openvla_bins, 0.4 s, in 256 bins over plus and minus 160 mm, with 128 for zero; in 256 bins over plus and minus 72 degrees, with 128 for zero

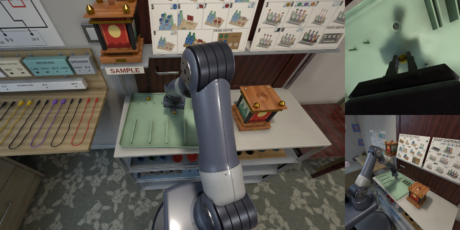R 13 -27 860, 3 40 92, 99 11 -9, 24. Base. Camera 691, 0 -62 -78

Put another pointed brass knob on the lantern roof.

172 128 127 128 128 128 1 128 128 128
